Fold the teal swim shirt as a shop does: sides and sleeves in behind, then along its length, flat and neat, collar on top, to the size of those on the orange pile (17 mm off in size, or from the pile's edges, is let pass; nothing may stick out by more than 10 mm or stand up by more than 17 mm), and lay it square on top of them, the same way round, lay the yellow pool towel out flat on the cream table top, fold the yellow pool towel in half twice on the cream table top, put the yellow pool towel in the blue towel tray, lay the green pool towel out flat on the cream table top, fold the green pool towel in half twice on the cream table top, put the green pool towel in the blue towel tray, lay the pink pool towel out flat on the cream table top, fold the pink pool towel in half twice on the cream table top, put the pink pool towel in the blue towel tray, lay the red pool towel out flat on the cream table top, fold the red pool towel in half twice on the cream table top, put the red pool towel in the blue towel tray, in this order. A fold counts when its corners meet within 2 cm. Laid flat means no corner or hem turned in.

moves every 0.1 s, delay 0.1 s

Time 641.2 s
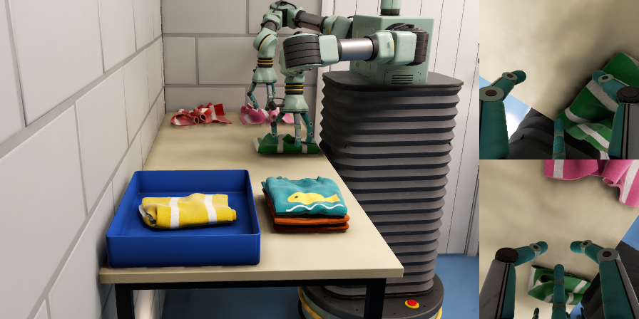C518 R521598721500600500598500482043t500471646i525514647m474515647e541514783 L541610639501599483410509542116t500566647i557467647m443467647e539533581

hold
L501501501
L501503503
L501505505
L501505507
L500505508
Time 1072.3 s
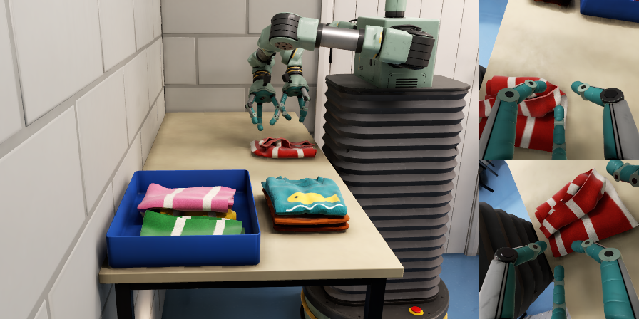C518 R549598678505584446449549571047t500469647i527516646m473516646e543526776 L516597647501578438421462452047t500531647i527484647m472484647e532521621

L501499497501501499500
hold
hold
hold
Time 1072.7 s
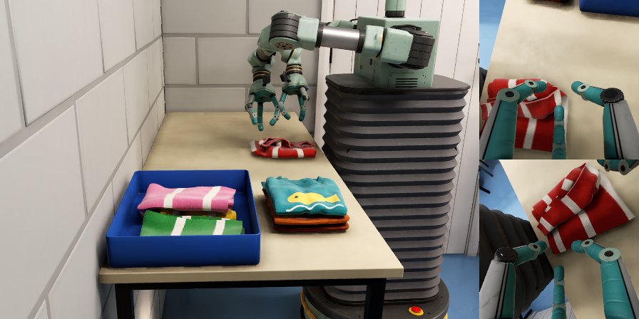C518 R548598680505585448453548574047t500469647i527516646m473516646e543524776 L516597646501579439419465452047t500531647i527484647m472484647e532521619

R500497502502504498500 L502498496502502499500t500504500i503498500m497498500
R498496506504508496500 L503498492504504497500t500513500i511494500m490494500
R497495510506511495500 L504498489506506496500t500520500i518490500m483490500
R496495512507514494500 L505499487506507495500t500525500i522487500m478487500
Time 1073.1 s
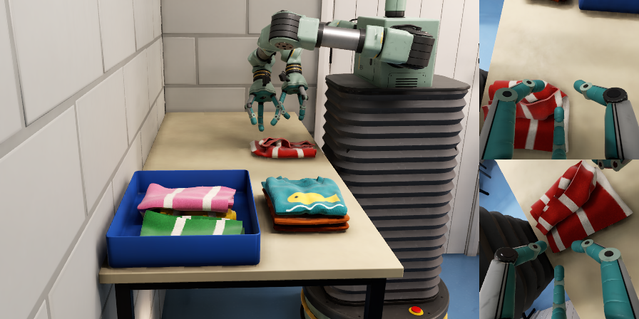C518 R548598681505586450458547577047t500469647i527516646m473516646e544523776 L516597645501581441418467454060t500538647i533481647m468481647e531521617

R496495512508515494500 L506499486507508494500t500524500i522487500m478487500
R496495512508517494500 L507500485507509494500m485491499
R496496512509518494500 L507500485507510494500
R496496512509519494500 L508500485507510494500
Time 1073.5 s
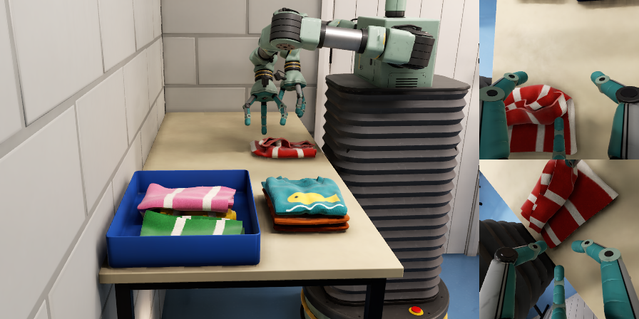C518 R546596685503590456475543587047t500469647i527516646m473516646e545521777 L518597641501585447412476459113t500565647i556468647m445468647e531521609

R496496512509520493500 L509500485507510494500e502505470
R496496512508521493500 L509500484507510494500
R495496512508521493500e500491496 L510500484507511494500
R495496511508522494500 L510500485507511494500
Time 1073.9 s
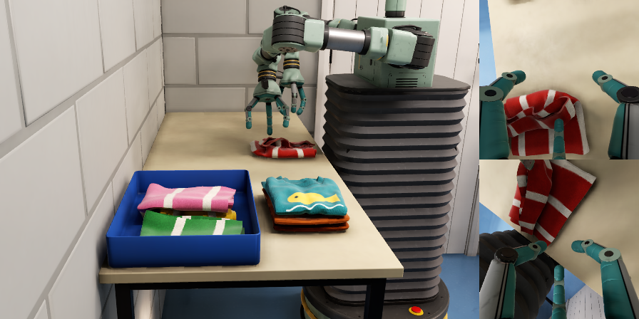C518 R545596690501593464498536593047t500469647i527516646m473516646e545519777 L520598636501589454406485468116t500566647i557467647m443467647e532521600

R495496510509522494500 L510500485507511494500
R496497510509523494500 L510500486507511494500
R496497509508523494500 L510500487507511495500
R496497509508523494500 L510500488507511495500
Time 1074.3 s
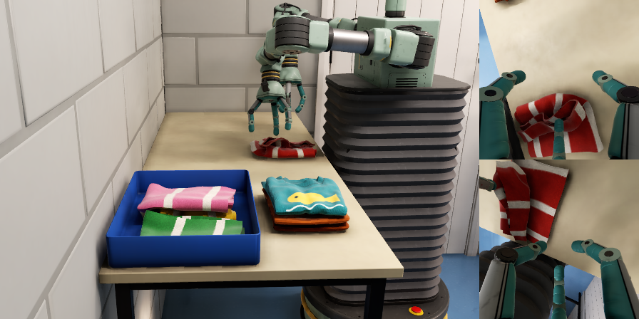C518 R543595694500596473523526594047t500469647i527516646m473516646e545516776 L523598632502592460402493479116t500566647i557467647m443467647e533522590

R496497508507523494500 L510501488506511495500
R496497507507523495500 L510501489505511495500
R496498506507523495500 L509501491505510496500
R496498506507522495500 L509501492505510497500
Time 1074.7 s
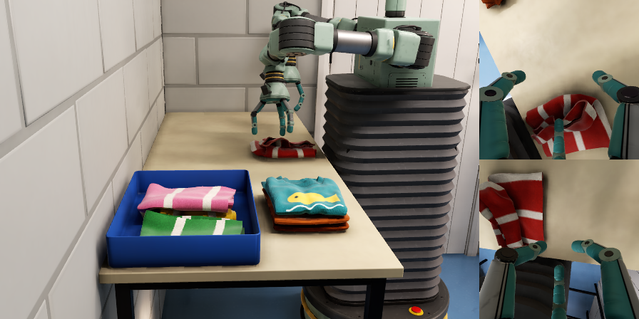C518 R541594697501598480548517586047t500469647i527516646m473516646e544516775 L526599629503594466400500491116t500566647i557467647m443467647e535522583

R497498505506522495500 L508501493504509497500
R497498504505521496500e496498493 L508501494504509497500
R497499504505521497500e497496496 L508501495503508497500
R497499504504521497500 L508501496503508497500
